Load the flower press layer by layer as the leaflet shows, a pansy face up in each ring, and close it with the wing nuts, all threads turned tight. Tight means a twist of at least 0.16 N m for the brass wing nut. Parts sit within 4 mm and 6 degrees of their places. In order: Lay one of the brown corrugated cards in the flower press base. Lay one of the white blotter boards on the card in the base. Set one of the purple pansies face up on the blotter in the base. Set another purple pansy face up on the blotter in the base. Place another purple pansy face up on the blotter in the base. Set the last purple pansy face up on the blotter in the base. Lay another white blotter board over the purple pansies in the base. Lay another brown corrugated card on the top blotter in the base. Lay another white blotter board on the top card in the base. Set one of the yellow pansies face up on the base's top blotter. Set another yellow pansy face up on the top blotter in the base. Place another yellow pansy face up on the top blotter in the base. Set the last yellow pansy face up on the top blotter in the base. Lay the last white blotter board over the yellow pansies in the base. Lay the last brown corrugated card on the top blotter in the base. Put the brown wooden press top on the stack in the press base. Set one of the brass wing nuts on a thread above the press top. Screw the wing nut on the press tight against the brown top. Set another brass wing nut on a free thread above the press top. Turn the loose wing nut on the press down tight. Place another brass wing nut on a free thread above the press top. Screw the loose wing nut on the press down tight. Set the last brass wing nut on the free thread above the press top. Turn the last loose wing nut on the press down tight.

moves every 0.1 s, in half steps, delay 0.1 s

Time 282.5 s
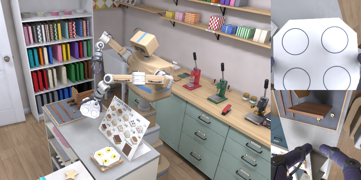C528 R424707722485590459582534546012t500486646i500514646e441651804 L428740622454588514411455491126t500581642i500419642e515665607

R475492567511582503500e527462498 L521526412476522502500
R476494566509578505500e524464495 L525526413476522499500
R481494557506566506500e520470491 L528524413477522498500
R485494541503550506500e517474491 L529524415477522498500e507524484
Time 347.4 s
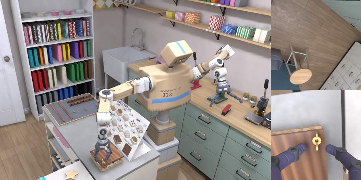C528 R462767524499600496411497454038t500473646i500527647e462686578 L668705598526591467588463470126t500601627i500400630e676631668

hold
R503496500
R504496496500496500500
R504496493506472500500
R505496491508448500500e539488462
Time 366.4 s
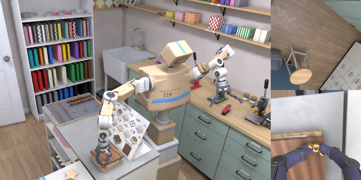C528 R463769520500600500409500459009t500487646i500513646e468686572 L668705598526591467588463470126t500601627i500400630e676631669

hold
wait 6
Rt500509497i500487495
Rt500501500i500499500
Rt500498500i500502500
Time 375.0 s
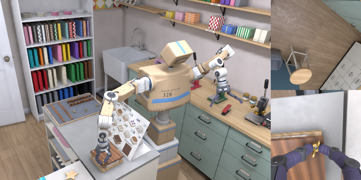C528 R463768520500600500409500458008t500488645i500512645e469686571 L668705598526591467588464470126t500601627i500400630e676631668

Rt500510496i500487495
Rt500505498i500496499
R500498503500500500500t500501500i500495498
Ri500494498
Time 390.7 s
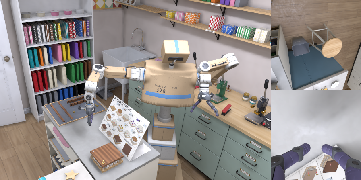C528 R427759613500600500508500600019t500482646i500518646e438677663 L616705566502591458554464424126t500601627i500400630e662631619

B501495434
R504496501 B501494429
B500494424
B500494426
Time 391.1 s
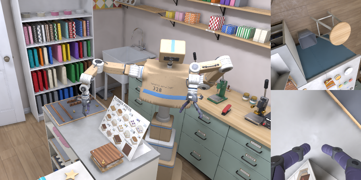C528 R416759640500600500526500597019t500482646i500518646e435677684 L594705561495591458540464416126t500601627i500400630e651631607

B500494430
B500495437
B500496448
B500496460
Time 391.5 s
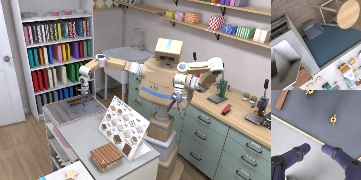C528 R409759674500600500544500590019t500482646i500518646e438677713 L569705561487591460523463410126t500601627i500400630e633631594

B500497473
hold
hold
hold
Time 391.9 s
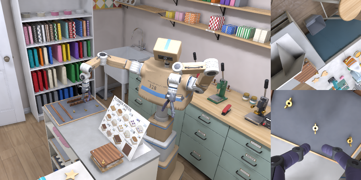C528 R409759685500600500550500587019t500482646i500518646e440676725 L560705562484591461517463408126t500601627i500400630e625631590

hold
hold
hold
hold
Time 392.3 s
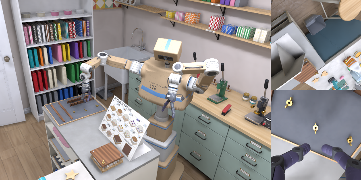C528 R409759684500600500550500587019t500482646i500518646e440676725 L560705562484591461517463408126t500601627i500400630e625631590

hold
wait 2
R503502500
R503510500
R501524501
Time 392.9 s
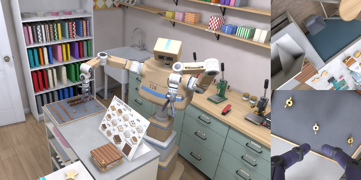C528 R409760684500600500550499587019t500482646i500518646e440677724 L561705562484591461517463408126t500601627i500400630e625631590

R501536501
R501548501499498501500
R501554501
R500554503
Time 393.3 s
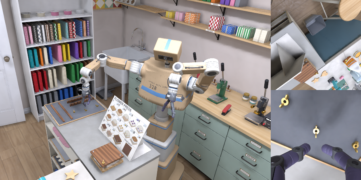C528 R409769684500600500549500587019t500482646i500518646e439679723 L561705562484591461517463408126t500601627i500400630e625631590

R501548501
R503540503e497526492
R501528501e497526494
R503516503
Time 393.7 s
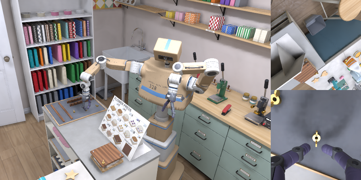C528 R408779684500600500549500587019t500482646i500518646e439684722 L561705562484591461517464408126t500601627i500400630e625631590

R504506501
hold
R503498500
R503496500500498500500
hold
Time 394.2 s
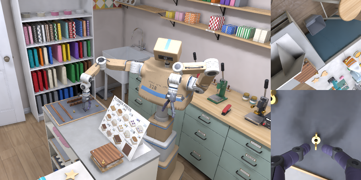C528 R408781684500600500549500587019t500482646i500518646e439686722 L561705562484591461517463408126t500601627i500400630e625631590

hold
hold
hold
R501496501
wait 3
Rt500504500i500496500
hold
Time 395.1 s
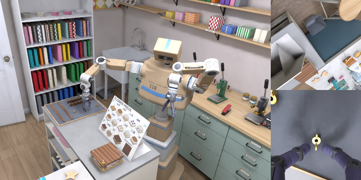C528 R408781684500600500548500588019t500482646i500518646e439686721 L561705562484591461517463408126t500601627i500400630e625631590

Rt500504500i500496500
Rt500504500i500496500
Rt500504500i500496500
Rt500504500i500496500
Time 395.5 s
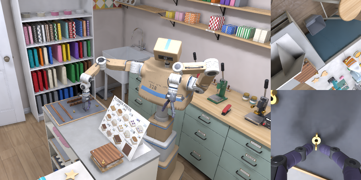C528 R408781684500600500548500588009t500487646i500513646e439686721 L561705562484591461517463408126t500601627i500400630e625631590

Rt500504500i500496500
Rt500504500i500496500
Rt500504500i500496500
Rt500499500i500499500
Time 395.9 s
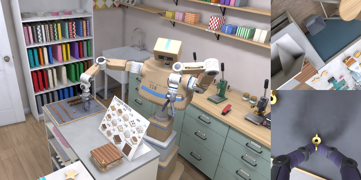C528 R408781684500600500548500588001t500492646i500509647e439686721 L561705562484591461517463408126t500601627i500400630e625631590

Rt500505497i500491496
R503498503t500512493i500482490
Rt500517491i500476486
Ri500478487
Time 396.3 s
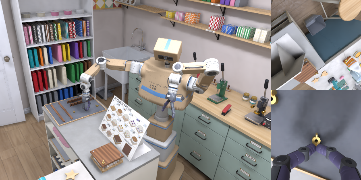C528 R408781685500600500548500588000t500493645i500507645e439686722 L561705562484591461517463408126t500601627i500400630e625631590

R503494500i500478488
R503488500
R504480498
R506472497500496500500
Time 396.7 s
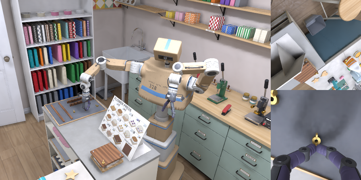C528 R408780684500600500548500588000t500493645i500507645e439686722 L561705562484591461517463408126t500601627i500400630e625631590

R508464489500484500500
R515458476500466500500
R522454457500444500500
R528454441500424500500
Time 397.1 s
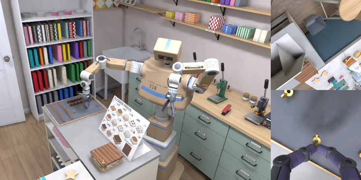C528 R410773681500600500532500595000t500494645i500507645e439683722 L561705562484591461517463408126t500601627i500400630e625631590

R534456430500410500500
R538454423500400500500
R539454421500396500500e506462433
R538456423500398500500
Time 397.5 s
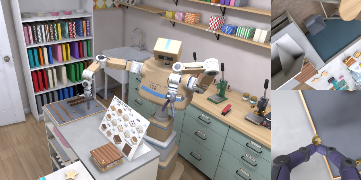C528 R416764665500600500466500594000t500494645i500507645e438678713 L561705562484591461517463408126t500601627i500400630e625631590

R534458430500406500500
R531462439500416500500
R524472454500438500500
R516482471499460499500
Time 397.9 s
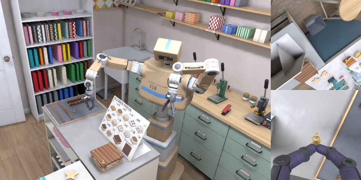C528 R422756651500600500416500554000t500494645i500507645e441671700 L561705562484591461517463408126t500601627i500400630e625631590

R510488484499478499500
hold
hold
hold
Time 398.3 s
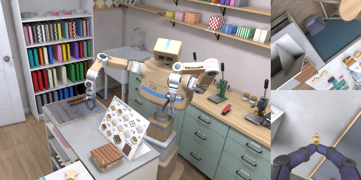C528 R424755648500600500409501541000t500494645i500507645e442669696 L561705562484591461517463408126t500601627i500400630e625631590

B500500503
B500502513
B500504527
B501506542
B501507554
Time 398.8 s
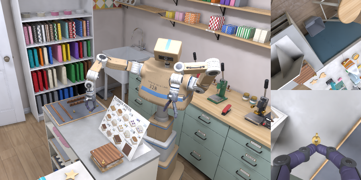C528 R426755639501600500407501536000t500494645i500507645e442669685 L568705561486591460522463410126t500601627i500400630e633631593

B500508563
B500509570
B501510575
B501510576
